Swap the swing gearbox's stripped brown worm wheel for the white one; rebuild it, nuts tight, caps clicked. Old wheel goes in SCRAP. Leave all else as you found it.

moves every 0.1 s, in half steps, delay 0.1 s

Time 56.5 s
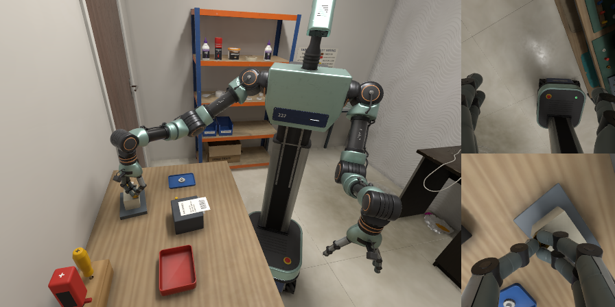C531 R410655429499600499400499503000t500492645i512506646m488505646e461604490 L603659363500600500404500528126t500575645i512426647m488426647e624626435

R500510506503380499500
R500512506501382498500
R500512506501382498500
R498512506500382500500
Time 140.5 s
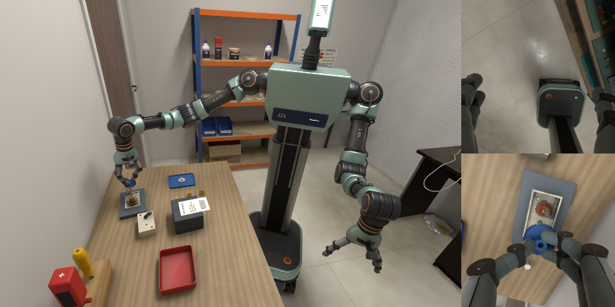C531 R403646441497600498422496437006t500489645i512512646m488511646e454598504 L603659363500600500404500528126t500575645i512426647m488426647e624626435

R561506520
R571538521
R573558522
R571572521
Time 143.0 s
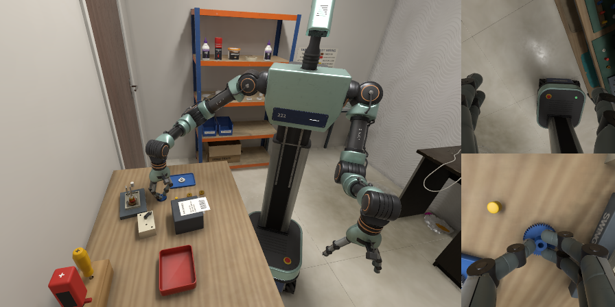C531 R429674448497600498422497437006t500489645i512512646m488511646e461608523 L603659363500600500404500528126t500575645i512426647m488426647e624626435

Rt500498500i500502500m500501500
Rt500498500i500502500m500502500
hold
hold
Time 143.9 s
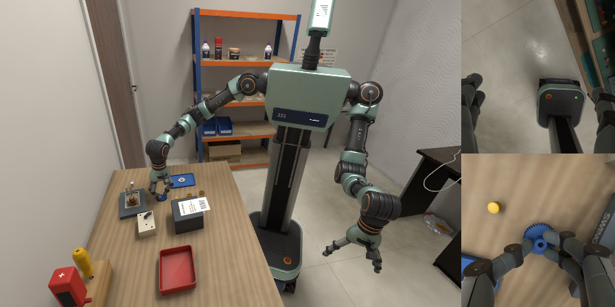C531 R429673448497600498422497437012t500485645i512514646m488514646e460607523 L603659363500600500404500528126t500575645i512426647m488426647e624626435

R484442492
R470428483501506498500
R458422476503510497500
R448426468503512497500
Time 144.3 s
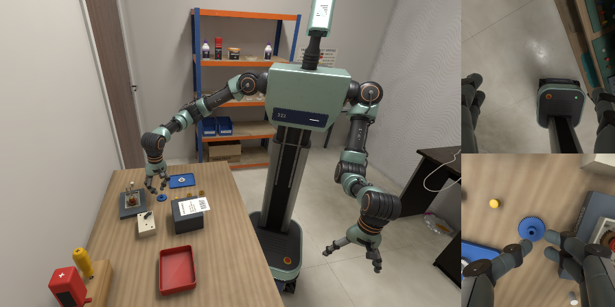C531 R424661445498600498420498440013t500485645i512515646m488514646e457602518 L603659363500600500404500528126t500575645i512426647m488426647e624626435

R441436464501512498500
R435452462500510500500
R431474461502506501500
R441496464502504501500
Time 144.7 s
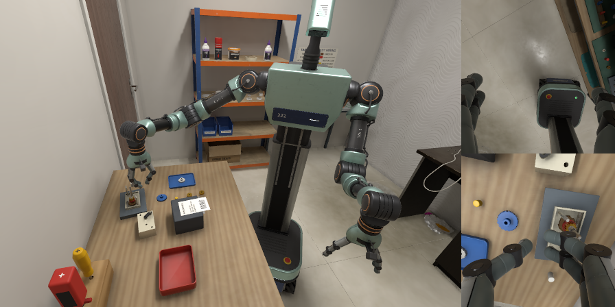C531 R411649438500600499416500446013t500485645i512515646m488515646e457602499 L603659363500600500404500528126t500575645i512426647m488426647e624626435

R461514473
R479518486
R494510498
hold
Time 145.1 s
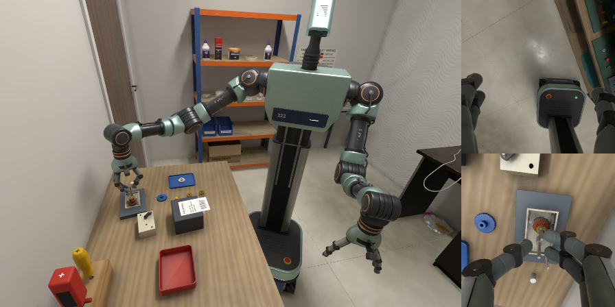C531 R403652432501600500415501447013t500485645i512515646m488515646e458600490 L603659363500600500404500528126t500575645i512426647m488426647e624626435

hold
hold
R502516501t500492500i500507500m500507500
R502536501
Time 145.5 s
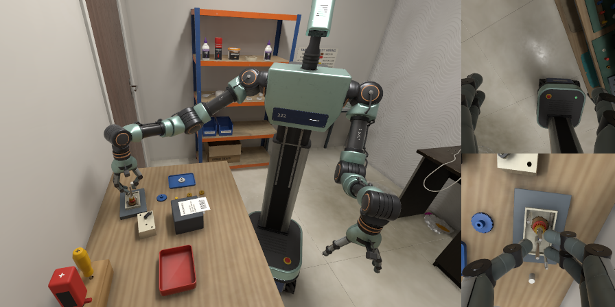C531 R403652432500600500415500447014t500484645i512515646m488515646e459600490 L603659363500600500404500528126t500575645i512426647m488426647e624626435

R504550501
R504552501
R504548501
R502538501
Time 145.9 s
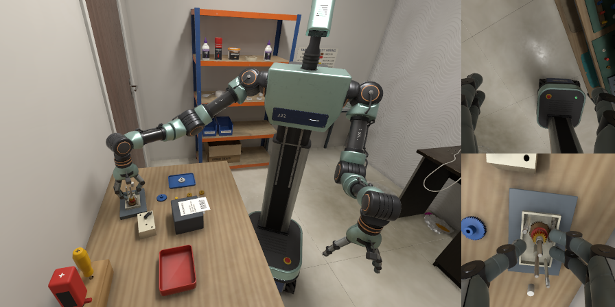C531 R403663432500600500415500447028t500477645i512522646m488521646e461603487 L603659363500600500404500528126t500575645i512426647m488426647e624626435

R502520501
hold
hold
hold
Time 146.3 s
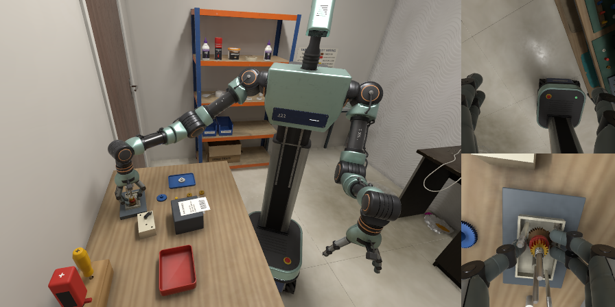C531 R403668432500600500415500447028t500477645i512522646m488521646e461603486 L603659363500600500404500528126t500575645i512426647m488426647e624626435

hold
Rt500503500i500496500m500496500
Rt500504500
Ri500495500m500496500
Rt500504500i500495500m500496500
Rt500504500i500495500m500496500
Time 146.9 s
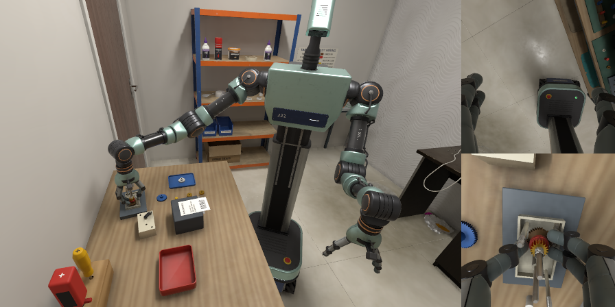C531 R403668432500600500415500447020t500480645i512518646m488518646e461603487 L603659363500600500404500528126t500575645i512426647m488426647e624626435

Ri500495500m500496500
Rt500498500i500501500m500495500
Rt500501500i500498499m500499500
Rt500505498i500496498m500498499
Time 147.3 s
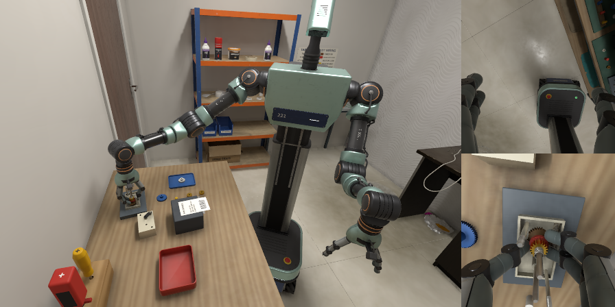C531 R403667432500600500415500447018t500481645i512516647m488514647e461603487 L603659363500600500404500528126t500575645i512426647m488426647e624626435

Rt500509498i500493498m500496498
Rt500506498i500495498
Ri500494498
Rt500505498
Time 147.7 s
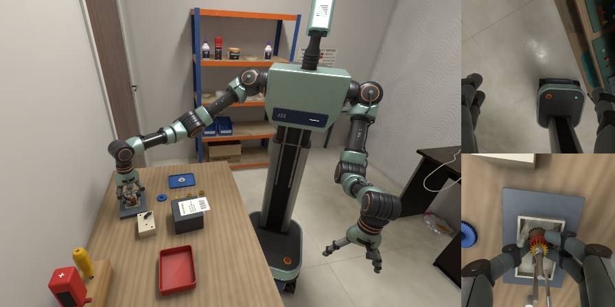C531 R403668432500600500415500447015t500483645i512515646m488514646e461603487 L603659363500600500404500528126t500575645i512426647m488426647e624626435

hold
Rt500506498
Rm500496498
hold
R504496501
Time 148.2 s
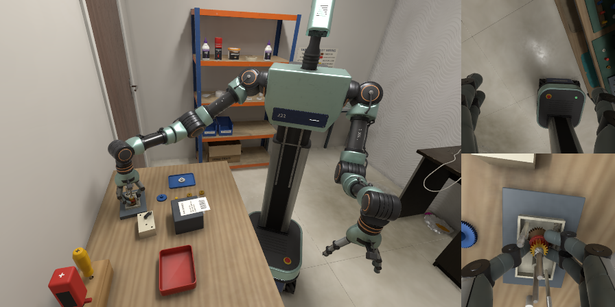C531 R403668432500600500415500447015t500483645i512515646m488514646e461603487 L603659363500600500404500528126t500575645i512426647m488426647e624626435

Ri500494498
Rt500507498
Rm500495499
hold
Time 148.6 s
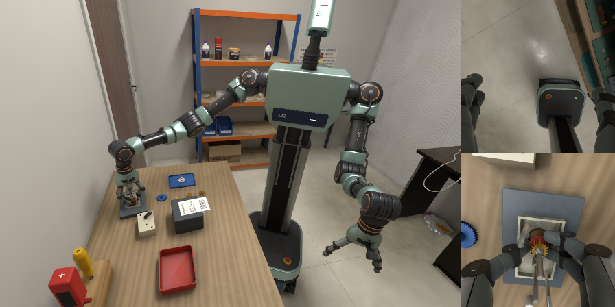C531 R403667432500600500415500447014t500483645i512515646m488514646e461603487 L603659363500600500404500528126t500575645i512426647m488426647e624626435

Rt500507497
R504484501i500494498
R504462501
R503446503
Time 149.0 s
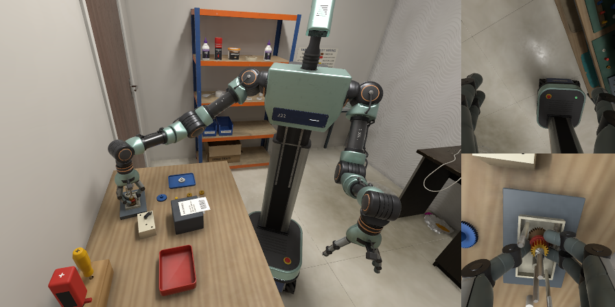C531 R403666432500600500415500447014t500483645i512515646m488514646e461603487 L603659363500600500404500528126t500575645i512426647m488426647e624626435

R503444503
R503450503
R504458501
R503468503
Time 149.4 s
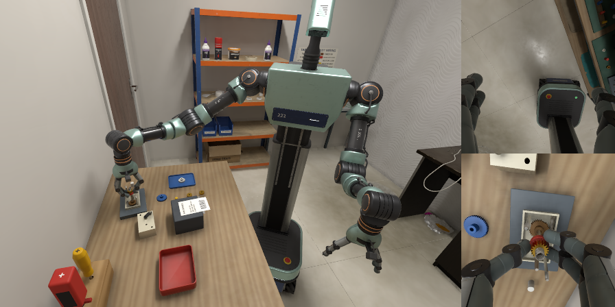C531 R403655432500600500415500447014t500483645i512515646m488514646e459601489 L603659363500600500404500528126t500575645i512426647m488426647e624626435

R501476509
R499484515
R496492518
R495496520
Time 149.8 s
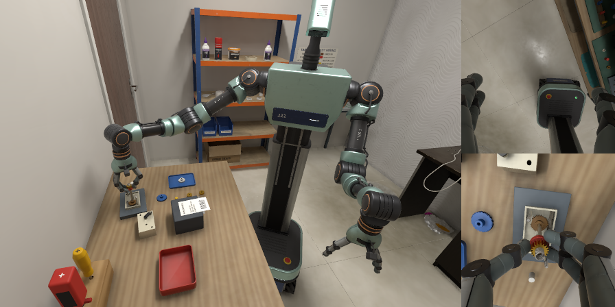C531 R402652434500600500415500447014t500483645i512515646m488514646e458600492 L603659363500600500404500528126t500575645i512426647m488426647e624626435

R494498521
R494500521
R494500521
R498498516
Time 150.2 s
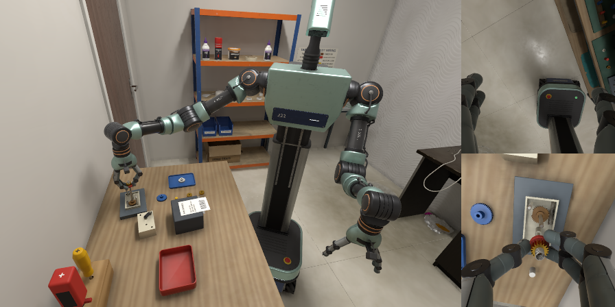C531 R401652438500600500415500447014t500483645i512515646m488514646e456599495 L603659363500600500404500528126t500575645i512426647m488426647e624626435

R500496511
hold
hold
hold
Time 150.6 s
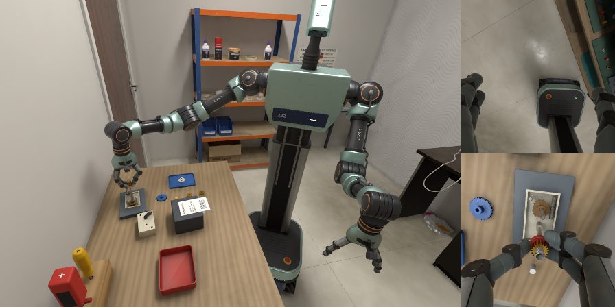C531 R400652439500600500415500447014t500483645i512515646m488514646e456599496 L603659363500600500404500528126t500575645i512426647m488426647e624626435

R504500501
R504504501
R502508501
R502510501
R502508501500500500500
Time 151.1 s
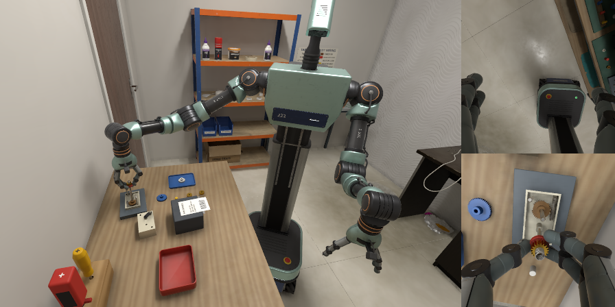C531 R400654439500600500415500447014t500483645i512515646m488514646e457600496 L603659363500600500404500528126t500575645i512426647m488426647e624626435

R503506503
R503504503
R503506503
R504508501
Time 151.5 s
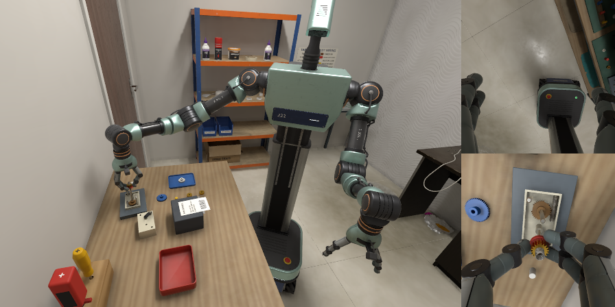C531 R400656439500600500415500447014t500483645i512515646m488514646e457600495 L603659363500600500404500528126t500575645i512426647m488426647e624626435

R504508501
R502508501
R504508501m500494497
R504506501
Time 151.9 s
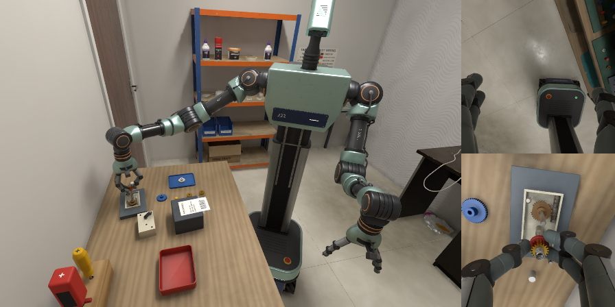C531 R400658439500600500415500447014t500483645i512515646m488514646e457601495 L603659363500600500404500528126t500575645i512426647m488426647e624626435

R504506501
R504508501
R504508501
R504508501
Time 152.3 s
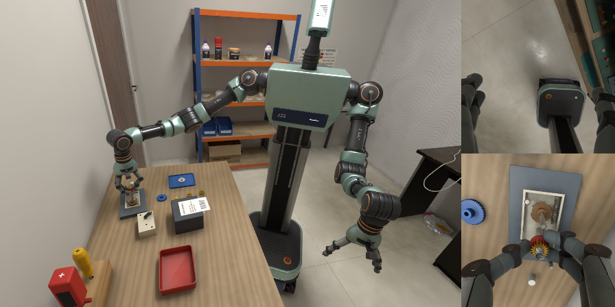C531 R400661439500600500415500447014t500483645i512515646m488514646e458601494 L603659363500600500404500528126t500575645i512426647m488426647e624626435

R504506501
R504502501
hold
hold
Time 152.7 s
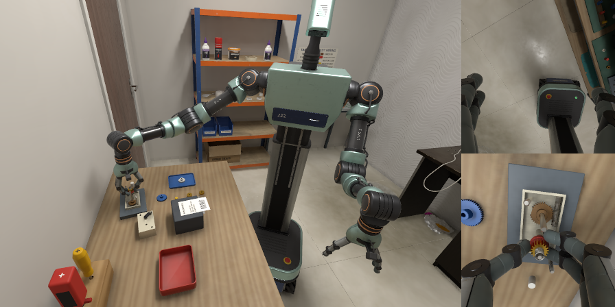C531 R400662439500600500415500447014t500483645i512515646m488514646e458602494 L603659363500600500404500528126t500575645i512426647m488426647e624626435

R504514501
R504526501
R504520501
hold
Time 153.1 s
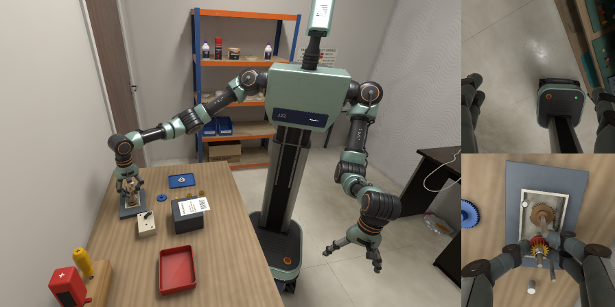C531 R400666439500600500415500447014t500483645i512515646m488514646e459603493 L603659363500600500404500528126t500575645i512426647m488426647e624626435

hold
hold
Rt500505498i500495499m500496499
Rt500502500i500498500m500499500
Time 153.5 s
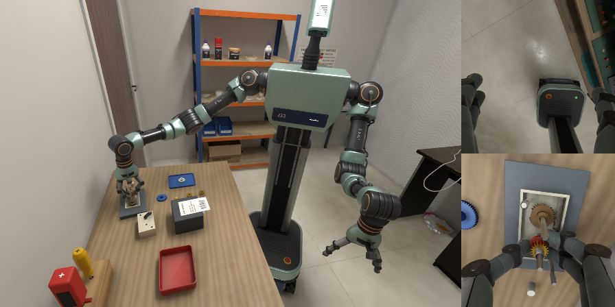C531 R400666439500600500415500447014t500483645i512515646m488514646e459603493 L603659363500600500404500528126t500575645i512426647m488426647e624626435

Rt500499500i500501500m500501500
Rt500498500i500502500m500502500
Rt500497500i500503500m500503500
Rt500497500i500503500m500503500
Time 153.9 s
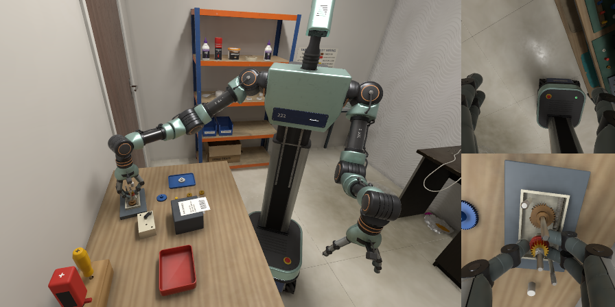C531 R400666439500600500415500447019t500481645i512517647m488516646e459603493 L603659363500600500404500528126t500575645i512426647m488426647e624626435

R501498503
Ri500503500m500502500
Rt500499500m500503500
Rt500499500i500502500
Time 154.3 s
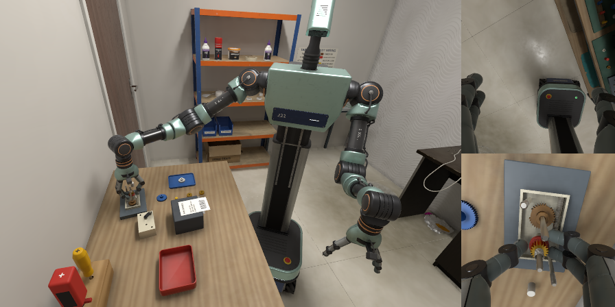C531 R400666439500600500415500447025t500479645i512520647m488520646e459603493 L603659363500600500404500528126t500575645i512426647m488426647e624626435

hold
Rt500499500
R504492501m500501500
R504474501
R503450503
